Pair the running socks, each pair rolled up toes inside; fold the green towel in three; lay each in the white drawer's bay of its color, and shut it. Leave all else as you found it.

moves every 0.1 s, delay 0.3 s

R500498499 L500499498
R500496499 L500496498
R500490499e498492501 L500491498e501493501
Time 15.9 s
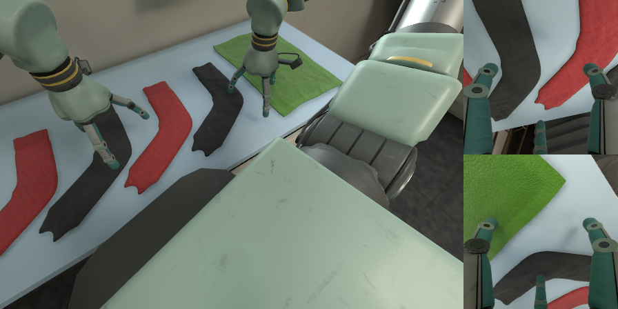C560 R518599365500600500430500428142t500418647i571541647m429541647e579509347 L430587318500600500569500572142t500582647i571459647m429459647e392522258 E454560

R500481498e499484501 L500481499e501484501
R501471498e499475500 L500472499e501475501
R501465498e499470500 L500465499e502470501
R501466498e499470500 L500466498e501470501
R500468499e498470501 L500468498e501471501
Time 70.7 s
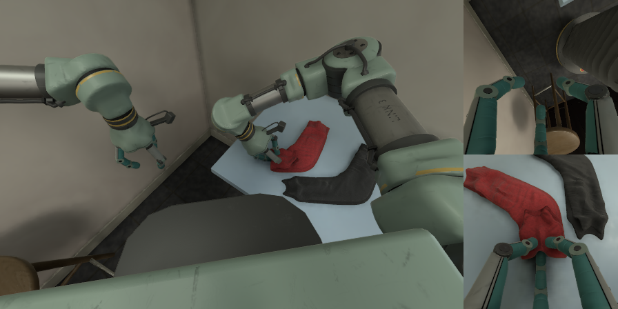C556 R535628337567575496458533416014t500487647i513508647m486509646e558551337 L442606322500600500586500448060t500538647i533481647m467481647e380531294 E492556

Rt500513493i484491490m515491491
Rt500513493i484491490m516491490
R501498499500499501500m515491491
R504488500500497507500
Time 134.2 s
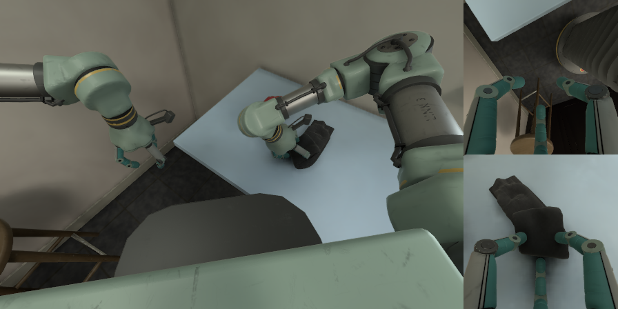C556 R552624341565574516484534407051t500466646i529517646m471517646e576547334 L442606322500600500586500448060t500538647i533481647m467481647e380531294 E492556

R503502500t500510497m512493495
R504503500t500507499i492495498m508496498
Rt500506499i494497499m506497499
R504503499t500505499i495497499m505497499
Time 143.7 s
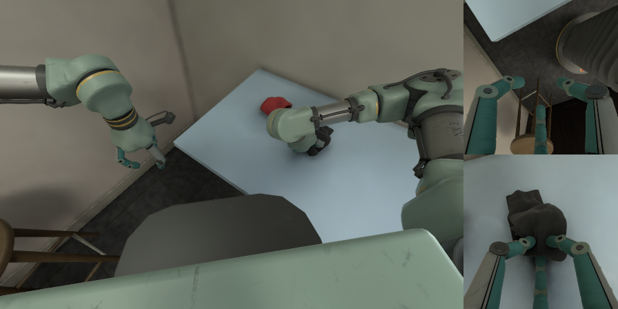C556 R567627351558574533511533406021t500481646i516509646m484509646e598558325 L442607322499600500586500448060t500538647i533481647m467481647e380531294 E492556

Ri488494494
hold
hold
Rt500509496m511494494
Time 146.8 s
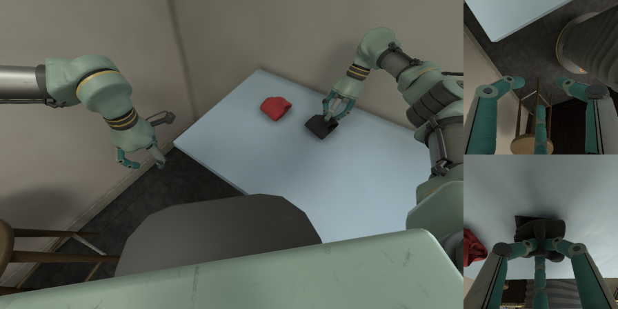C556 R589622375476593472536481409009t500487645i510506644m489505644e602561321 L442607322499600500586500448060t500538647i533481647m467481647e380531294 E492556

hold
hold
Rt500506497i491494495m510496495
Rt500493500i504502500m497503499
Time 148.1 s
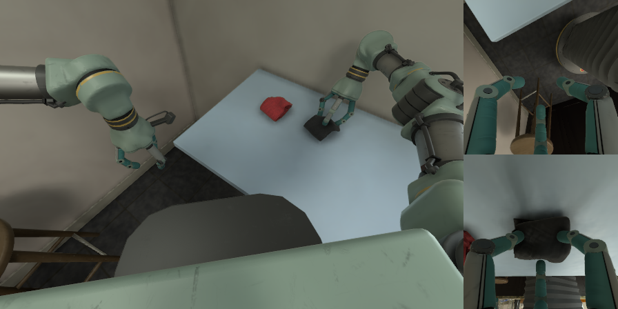C556 R589623375474592469537480409063t500461647i534519647m466520646e599562323 L442607322499600500586500448060t500538647i533481647m467481647e380531294 E492556

R497471495515500488500
R494465493519500485500
R491462490520500484500
R486463488521500483500
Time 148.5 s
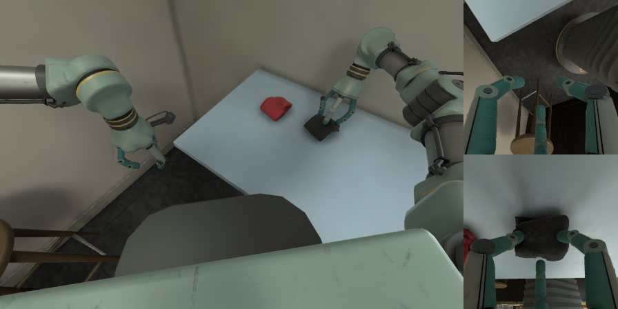C556 R589620375479594474537483409062t500461647i534519647m466519647e603561320 L442607322499600500586500448060t500538647i533481647m467481647e380531294 E492556

R482465485521500483500
R481470485520500484500
R482475486517500487500
R487482489512500491500
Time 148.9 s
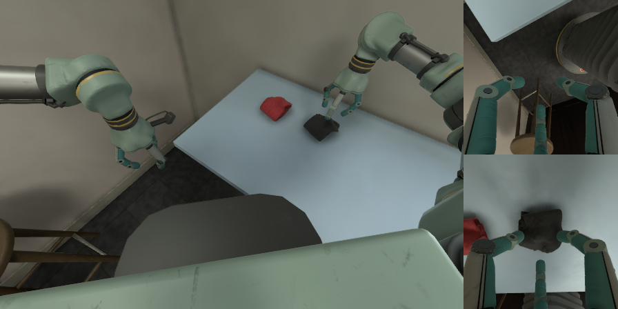C556 R587610374496600494535496406062t500461647i534519647m466519647e614555312 L442607322499600500586500448060t500538647i533481647m467481647e380531294 E492556

R492489493507500495500
R496494496
R498497498501500499500
hold
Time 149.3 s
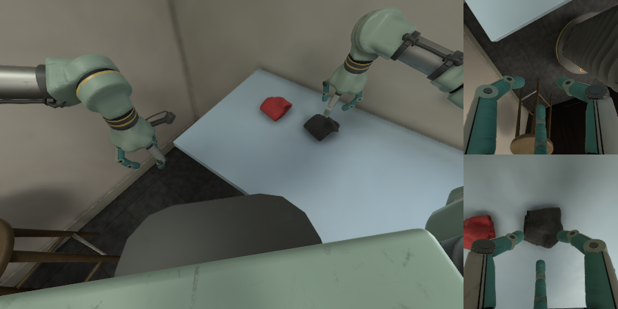C556 R583603371509599512535508407062t500461647i534519647m466519647e619552308 L442607322499600500586500448060t500538647i533481647m467481647e380531294 E492556

hold
hold
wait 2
B500499494
B499498484
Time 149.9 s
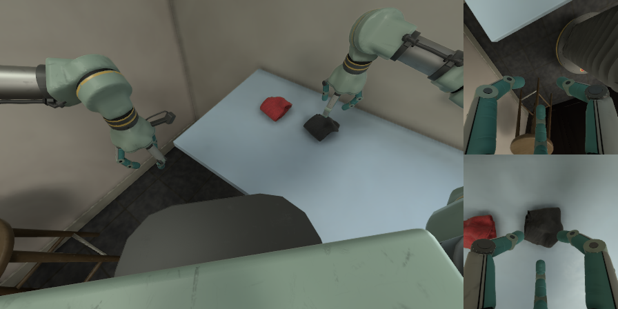C556 R582602370511599513535509407062t500461647i534519647m466519647e620551307 L442607322499600500586500448060t500538647i533481647m467481647e380531294 E492556

B499497471
B498496460
B498495448
B497494438
B497493430
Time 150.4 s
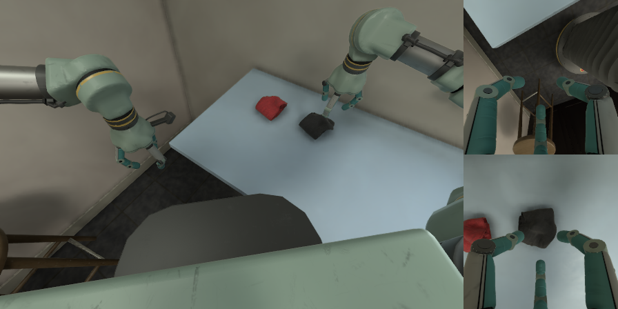C556 R582602370511599513535509407062t500461647i534519647m466519647e620551307 L442607322500600500586500448060t500538647i533481647m467481647e380531294 E492556

B497492424
B497491419
B496491416
B496491415
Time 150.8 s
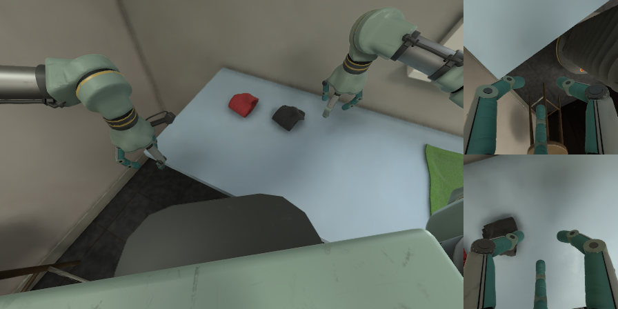C556 R582602370511599513535509407062t500461647i534519647m466519647e620551307 L442607322500600500586500448060t500538647i533481647m467481647e380531294 E492556

B496491415
B496491418
B496492422
B497493429
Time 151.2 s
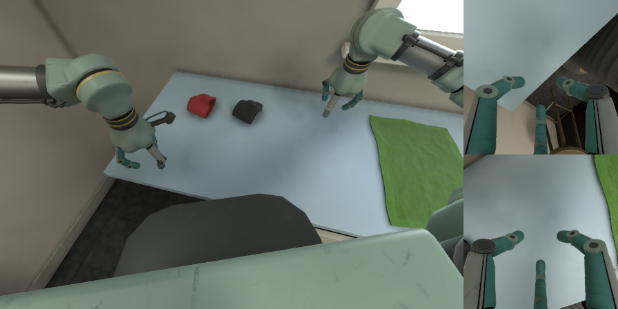C556 R582602370511599513535509407062t500461647i534519647m466519647e620551307 L442607322499600500586500448060t500538647i533481647m467481647e380531294 E492556

B497494436
B498494446
B498495457
B499496469
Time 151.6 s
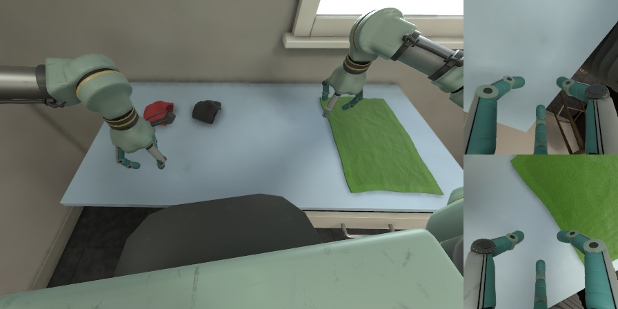C556 R582602370511599513535509407062t500461647i534519647m466519647e619551307 L442607322499600500586501448060t500538647i533481647m467481647e379531294 E492556

B499498481
B500499492
B500495499
B499488501
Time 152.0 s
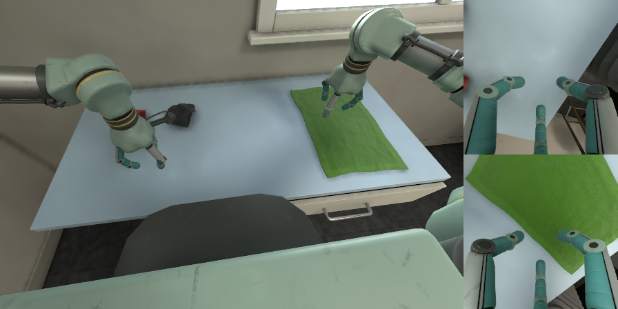C556 R582602370511599513535509407062t500461647i534519647m466519647e619551307 L442607322499600500586500448060t500538647i533481647m467481647e379531294 E492556

R501499499 B498480501
B497472500
B497463500
B496456500
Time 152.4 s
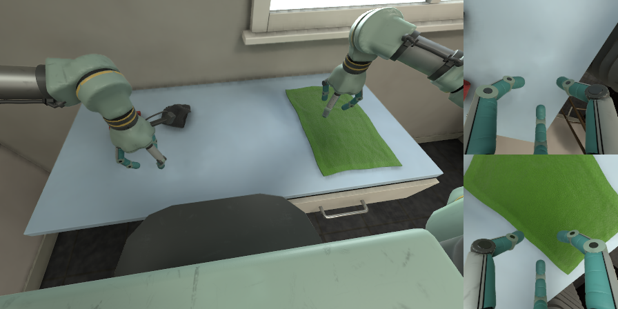C556 R583602370511598513535509407062t500461647i534519647m466519647e621551307 L443607322500600500586500448060t500538647i533481647m467481647e381531294 E492556

B496450501
B495445501
B495440501
B494436500
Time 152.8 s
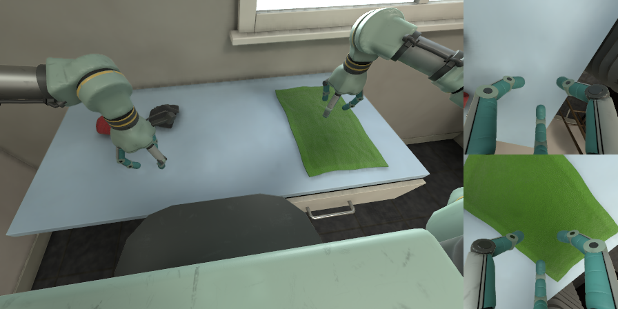C556 R583602370511598513535509407062t500461647i534519647m466519647e620551307 L443607322500600500585500448060t500538647i533481647m467481647e381531294 E492556

B494432500
B493430500
B493428501
B493428501
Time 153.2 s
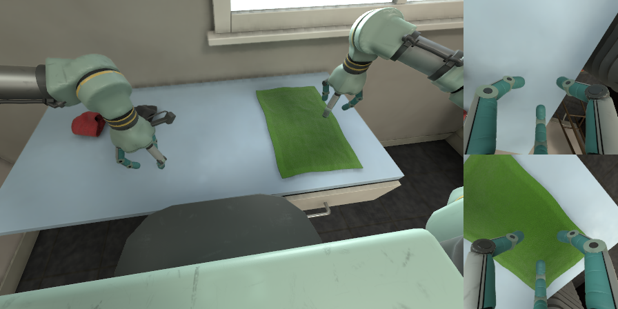C556 R582602370511598513535509407062t500461647i534519647m466519647e620551307 L442607322500600500586500448060t500538647i533481647m467481647e380531294 E492556

B494427501
B494429501
B494431501
B494435500
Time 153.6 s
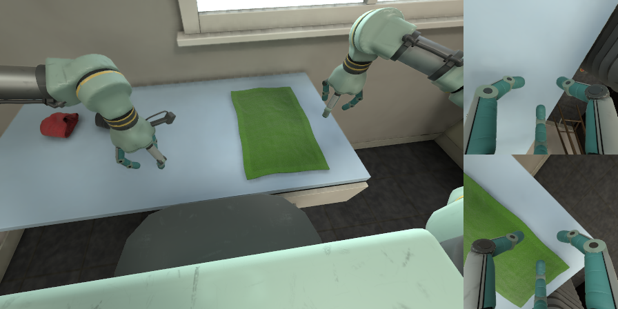C556 R582602370511599513535509407062t500461647i534519647m466519647e620551307 L442607322499600500586500448060t500538647i533481647m467481647e380531294 E492556

B495438500
B495443500
B495449501
B496456500
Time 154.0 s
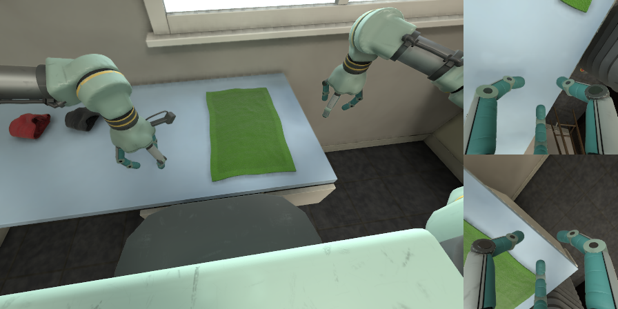C556 R582603370511599513535509407062t500461647i534519647m466519647e619551307 L442607322499600500586501448060t500538647i533481647m467481647e379531294 E492556

B497462500
B497469500
B498477501
B499485500
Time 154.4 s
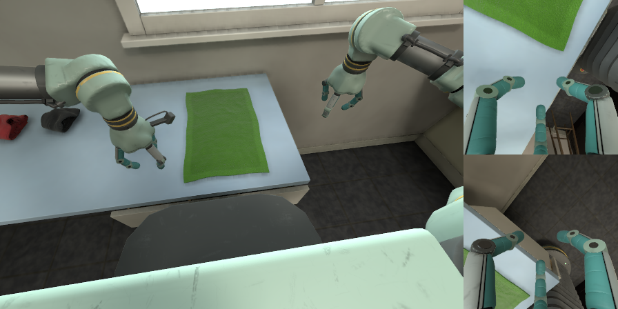C556 R582603370511599513535509407062t500461647i534519647m466519647e618551307 L441607322499600500586501448060t500538647i533481647m467481647e379531294 E492556

hold
hold
hold
hold
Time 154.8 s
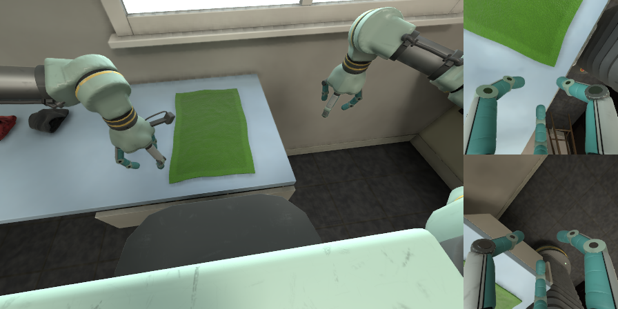C556 R581602370511599513535509407062t500461647i534519647m466519647e618551307 L441607322499600500586501448060t500538647i533481647m467481647e378531294 E492556

hold
hold
R494499495500504501500 L502499499500496500500
R485499491500509501500t500501500i499499500m501500500 L502499499500492500500i499500500
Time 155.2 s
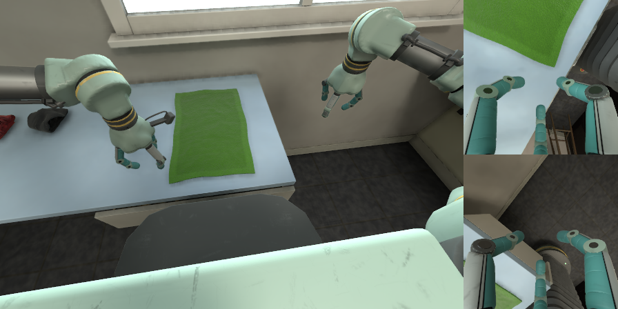C556 R582602370511598513535509407062t500461647i534519647m466519647e620551307 L442607322500600500586500448060t500538647i533481647m467481647e380531294 E492556

R474499485500515502500i499500500 L503499499500485500500
R468499480500520502500 L504499498500481500500t500499500i499501500m501501500
R464499477500523503500t500501500 L505500498500478500500m501500500
R462499475499525503500i499499500 L506500498500477500500i499501500m502501500
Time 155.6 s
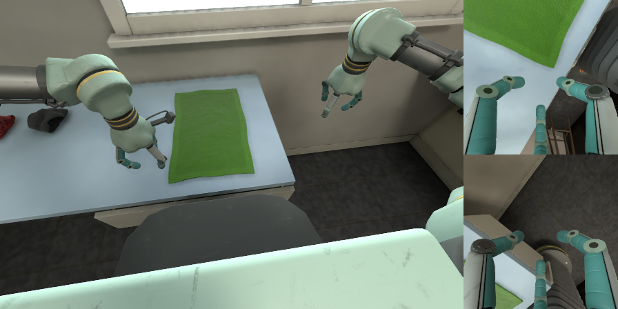C556 R581602369510599513532509406062t500461647i534519647m466519647e619551307 L442607322499600500587500451060t500538647i533481647m467481647e380532294 E492556

R461500475499525503500t500501500m501499500 L506500499501476500500m501500500
R461500475499525503500 L507500499501476500500
R461500475499525503500t500501500 L506500499501476500500
R461500475500526503500i499500500 L507500499500476500500t500499500
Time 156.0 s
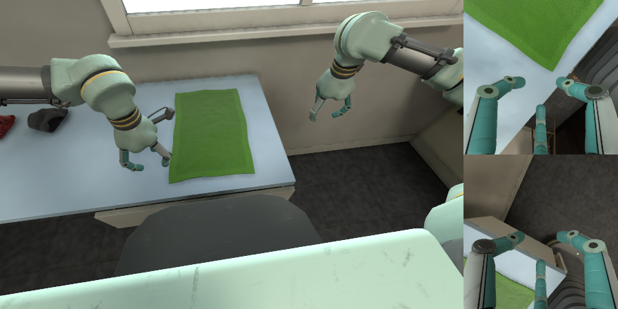C556 R571603364511599511511510401061t500462647i533519647m467519647e617549310 L444607322499600499595500470058t500537647i532482647m468481647e381533295 E492556

R461500475500526503500t500501500m501499500 L507500499500476500500
R461500475500526503500i499499500m501500500 L507501498500476500500t500499500i499501500m502501500
R461500475499526504500t500504499i494497499m506497499 L506502498500476500500i499500500m501501500
R461500475499526504500t500501500i499499500m501500500 L506502498500476500500t500499500
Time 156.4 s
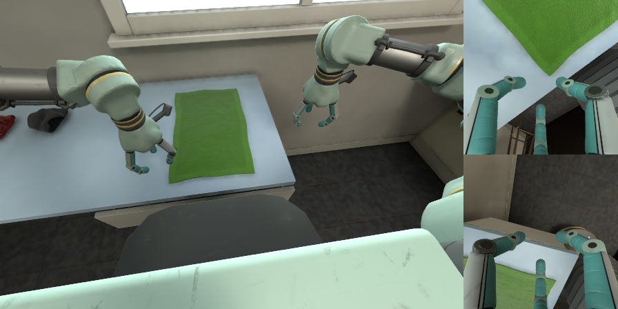C556 R559603356510599507484509402059t500463647i532518647m467519647e613546314 L446607322499600500600501495057t500537647i532482647m469481647e382535297 E492556

R462500475499526504500m501500500 L506503499500476499500
R461500475500525503500 L505503499500476500500
R462500475500525503500 L505504499501476500500
R461500475499525503500 L505503499501476500500
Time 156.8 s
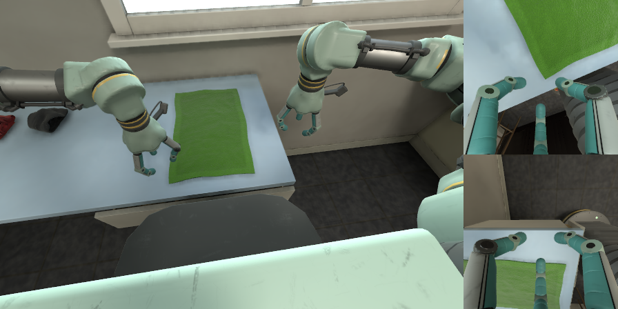C556 R548604349508600505458508409052t500465646i529517646m471517646e607543318 L448608321499600500598501520055t500536647i531482647m470482647e383537298 E492556

R462500475499526503500 L505504498501476500500
R462501475499526503500t500501500 L504505498500476500500
R462502475500526503500 L503505499500476500500
R463504476500525504500 L502506499500476500500
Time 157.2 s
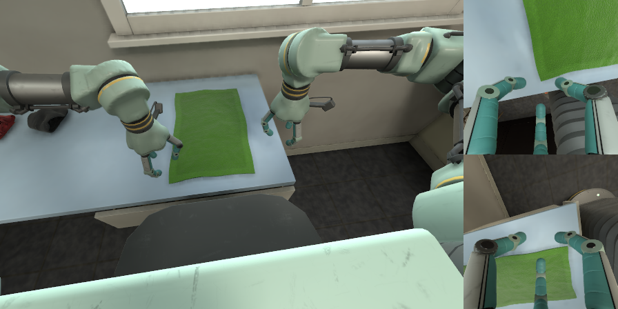C556 R536604342506600503436506424054t500464647i530517647m470518646e600539323 L450609321500600500590500544055t500535647i531482647m469482647e384540300 E492556

R466511477500525504500 L502506499500476500500
R470519480499523504500 L501506499500478500500
R479523485499517502500 L501505499500484500500
R487523491 L501503499
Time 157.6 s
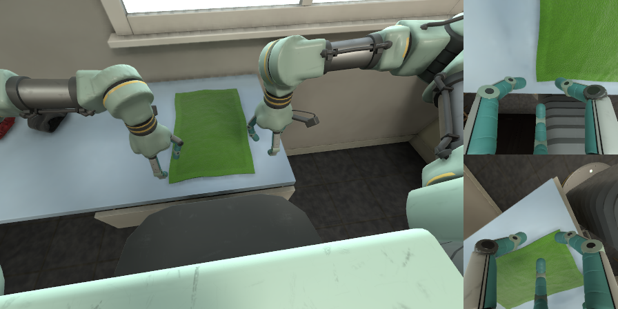C556 R524605335503600501418503444054t500465647i530517647m470518646e592536328 L451611321500600500576500565055t500535647i531482647m469482647e385543300 E492556

R495516495
hold
hold
hold
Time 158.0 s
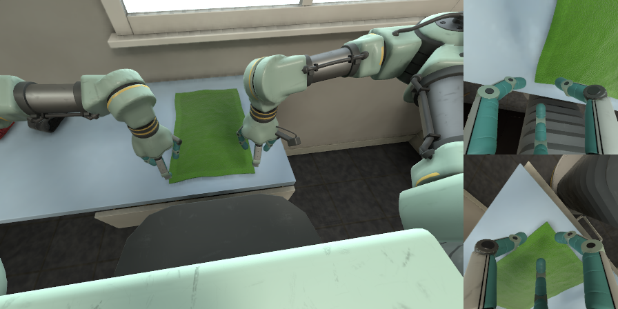C556 R517611330501600500408501461054t500465647i530517647m470518646e585539331 L451613321500600500562500579055t500535647i531482647m469482647e385545301 E492556

R500499499
hold
hold
hold
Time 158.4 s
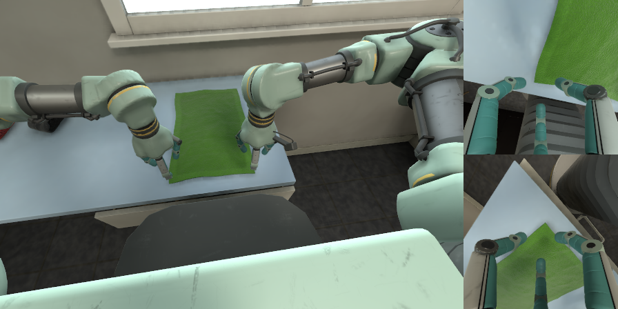C556 R516614329500600500407500462054t500465647i530517647m470518646e584541331 L451613321500600500561500579055t500535647i531482647m469482647e385546301 E492556

L500499499
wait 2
R499505499 L500506498
R498512498 L501513497
R496523497 L502523496
R494530496 L504530495
R494535496 L504535495
R495537496501501501500 L503537495500501500500
R497533497 L502533497
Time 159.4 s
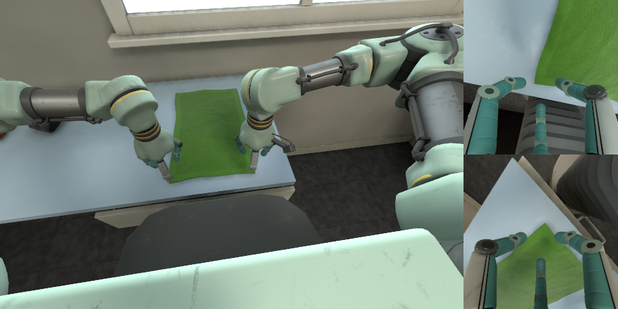C556 R515616329501600500407500462054t500465647i530517647m470518646e584543332 L452616321500600499561501579055t500535647i531482647m469482647e385548301 E492556

R499527498t500504500i496498500m503498500 L502526498t500495500i497502500m504502500
R498516499500500500500m504497500 L502516500i496503500
R497508500t500502499i496498499m503498499 L503508501t500495500i496503500m505503500
R497505501t500509497i488493496m511493497 L502505501t500495500i496503500m505503500
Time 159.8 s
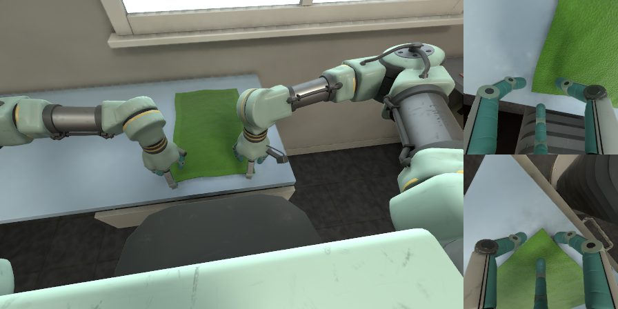C556 R514628328500600500407500463054t500465647i530517647m470518646e582552332 L453627320500600499562501579055t500535647i531482647m469482647e387555301 E492556

R497504502t500507500i494497500m505498501 L503504502t500492500i493504500m508505500
R497503502t500508501i495497501m503499502 L503504502i491505500m505503500
R498503501t500505499i492496498m507496499 L502504502t500502501m507504500
R497503501t500515494i480489490m518489493 L502504501i494503500
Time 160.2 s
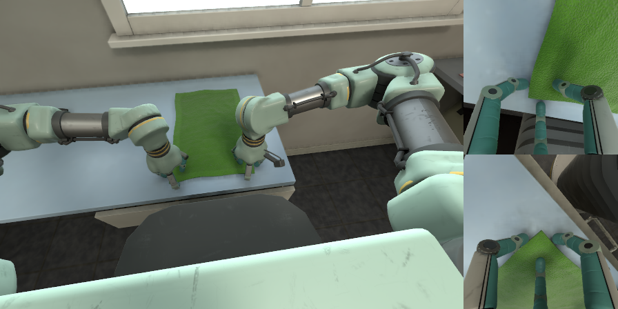C556 R513631329499600501407500463043t500470646i525514646m473515645e581555333 L453631321500600501562499579044t500530646i527485647m474485647e387557302 E492556

R497503502t500520490i474485484m524486487e495506501 L502504501i493504500m508505500
R497502502t500516493i481489488m521488489e495505501 L503503502t500498500i496503498m504503498
R497500503t500512495i486493492m516491492e496504501 L503503503t500489497i486508492m513508492
Ri486493492e498505500 Lt500482493i479512485m521512485
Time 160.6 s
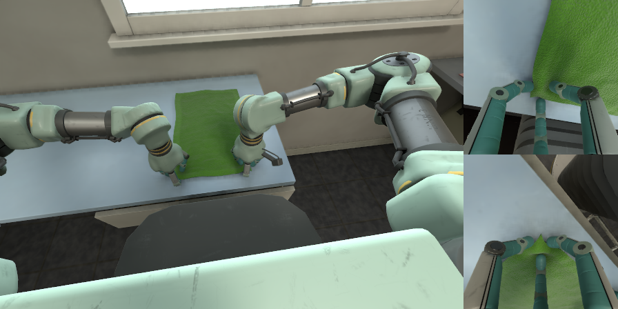C556 R511631330499600501407500463021t500481644i514508643m482511643e579555333 L454631322500600501562499578029t500525645i519489647m481489647e388558303 E492556

Lt500482492i479512485m521512485
Rt500512494i485492491m516492491 Li482509488m517509489
R500501499t500513494m517491491 Lt500487494
L499501498
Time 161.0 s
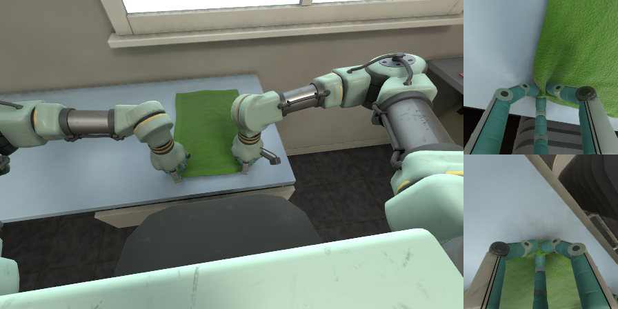C556 R510631331500600500407500463006t500487642i507504640m489505641e578555334 L455631323500600500562500578009t500517643i509496642m491496642e389558304 E492556

R500500499500501500500t500513493i484492490 L499500498499499500500
R501494497497503501500t500514493m518491490 L499494496497496498500m517508490
R501488493494507503500 L499487493494493496500t500487494
R503483486489512504500i483491489 L500482486490488493500i481509488
R504481480487515505500t500515492m519490489 L502480480489486492500t500486493m517509489
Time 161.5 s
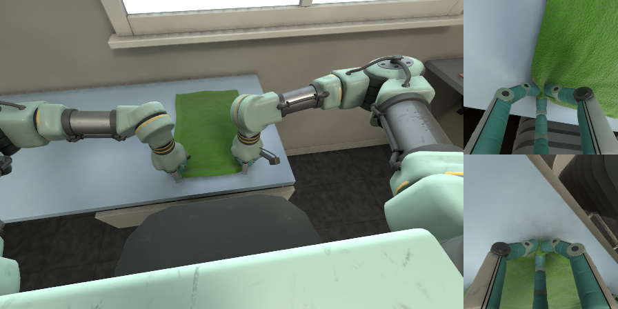C556 R510632331500600500407500463006t500487643i507503641m489505642e578556333 L455632323500600500562500578006t500515643i509497642m492497641e389558304 E492556

R503484482489512504500i482490488 L502485481490488493500
L502491487494492496500i480509487
Rt500516491m519490488 Lm518509488
Lt500485493
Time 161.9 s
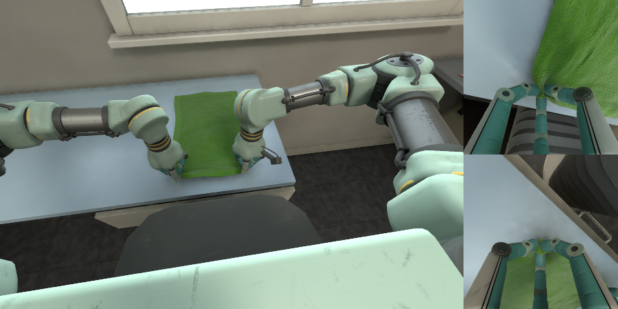C556 R511628328496600492404494472006t500487644i507503642m489505642e582554332 L455628320506600493554503584006t500515643i510497643m492497642e387558301 E492556

hold
R501499499i481490487 Li479509487
R501499498 L500498498t500485492i479510486
R503498487496504501500 L501497487497496498500m519510487
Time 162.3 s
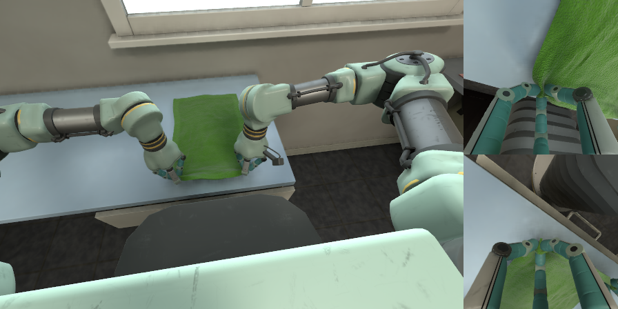C556 R511626325493599486403491479006t500487644i507503643m489505643e584554332 L456626317510599488549506587006t500515644i510497643m493497642e385559300 E492556

R505496472491510502500m520490488 L503496472492491496500i478510486
R506495460486515503500 L504495460488485494500
R507494456484518503500 L505495456485482493500
R506495459483519503500 L504495459484480493500t500484491i478510485
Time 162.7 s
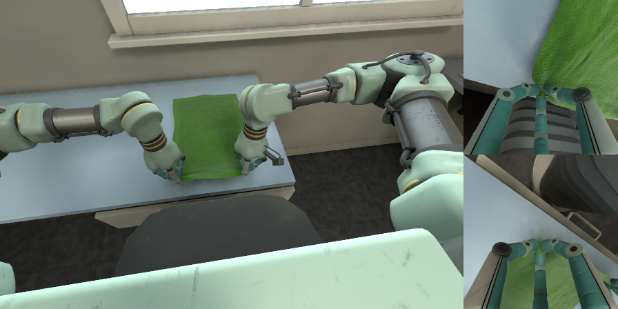C556 R511626324493599486403490479006t500487644i507503643m489505643e584553331 L456626317510599488548506588006t500515644i510497643m493496643e385559299 E492556

R506495463482520503500 L504495462483480493500
R505496467482520502500 L503496467483480493500
R505496470482520501500m519489487 L503496469483480494500
R505497474482521500500t500517490 L503497474483480495500
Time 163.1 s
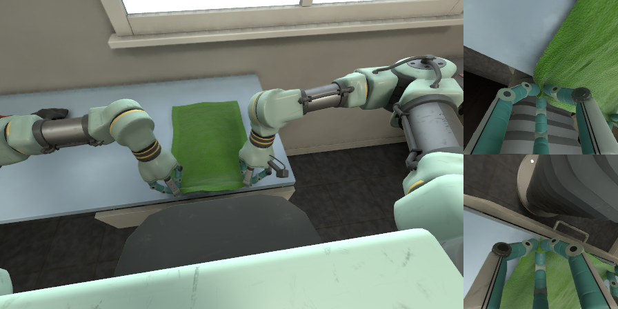C556 R513625312487595473401486497006t500487645i508503643m490505643e589555329 L457625305520595477534515593006t500515644i509497644m493497643e380564294 E492556

R504496478483521500500 L502496478483480496500
R503495485483521500500 L501495485483479496500
R502494491483520499500 L500494491484479497500
R501491498483521499500 L499491498484479497500
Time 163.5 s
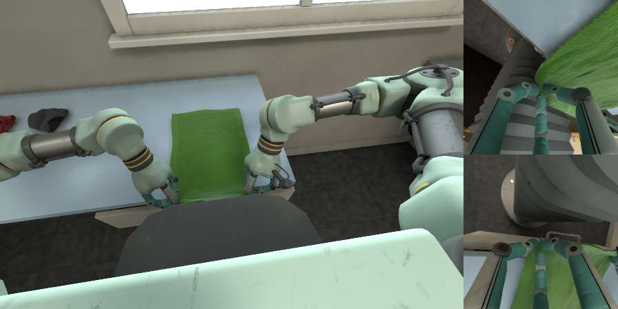C556 R514624303478589460403486521006t500487644i508503643m490506643e596558326 L459623295532589466515530594006t500514644i510497644m493496643e375569287 E492556

R501488503483521498500 L499488502484479497500
R501485507484521498500i480491486 L498484506484479498500
R500482509484521498500 L498482508484478498500
R500480511485522498500 L498480511485478498500
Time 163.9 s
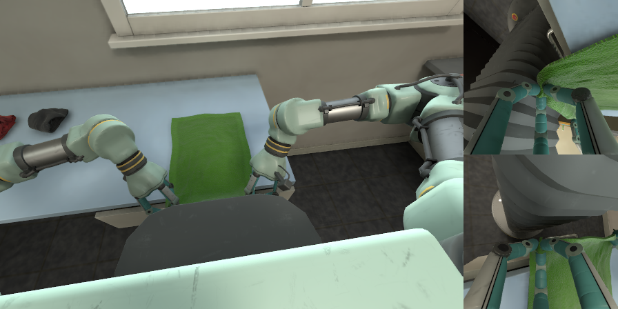C556 R514622299468581450410492544006t500487644i508502643m490506643e601559322 L459622291543581460497546589006t500514644i510497644m493496643e372573281 E492556

R500479512486522498500 L497479513485478498500
R500480514486523498500 L497480514486478499500
R499481515486523498500 L497482514486477499500
R499484516487523498500 L497485516487477499500
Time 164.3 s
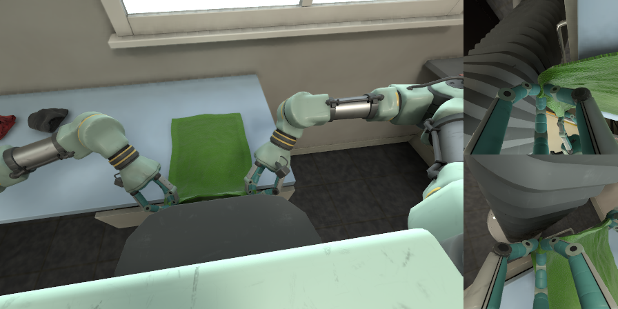C556 R514617301458573445422503563006t500487644i508502643m491506643e606559319 L459617293554573458479560577006t500514644i510498644m493496643e370573277 E492556

R499487518487523498500 L497487517487476498500
R499490520488524499500 L496489520488476497500
R499491522489524500500 L496491522489475497500
R498492525490525502500i479491485 L495492525491475496500m520511486
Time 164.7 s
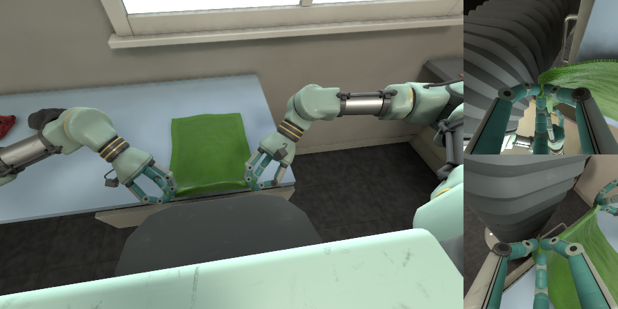C556 R513611306447566447440515578006t500487644i509502643m491507643e610557316 L458611298565566462463571560006t500514644i510498644m493496643e368573274 E492556

R498493527491525503500 L495493527492475495500e494500488
R498495530492525503500 L494495529493475495500
R498498532493525502500 L494497531494475496500i477509485m520511485
R497503535495526500500 L494503534495475498500
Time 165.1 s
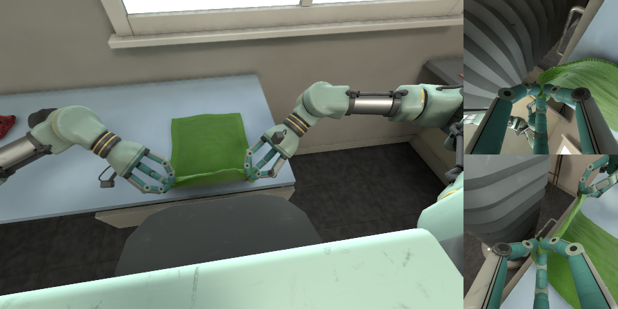C556 R512608313435560454461526588006t500488644i509502644m492507643e614557313 L458608305575560472453578540006t500514644i510498644m493496643e366574270 E492556

R496510538497526498500 L494509537497474501500
R496516537498525497500 L494516537496475503500
R497520534496524496500e495499505 L495520534495475503500
R498520528492522496500 L496521528491478502500
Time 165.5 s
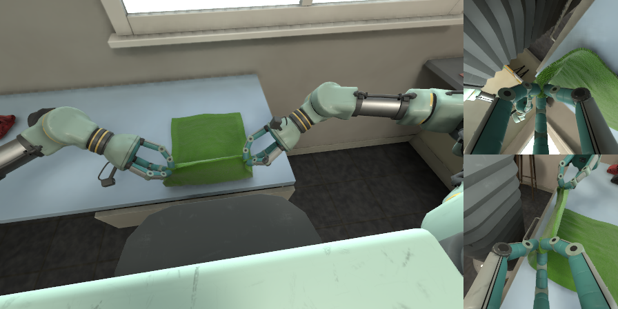C556 R511607323423555468484532593006t500488644i509502644m492507643e617558310 L456607315583555488448583522006t500514644i510498644m493496644e364574266 E492556

R499519522487520496500 L496519521487480500500
R499518517483518496500 L496517517483482499500
R500518514480516497500 L496517513480484498500t500485492
R500518511479516497500 L497518511479484498500
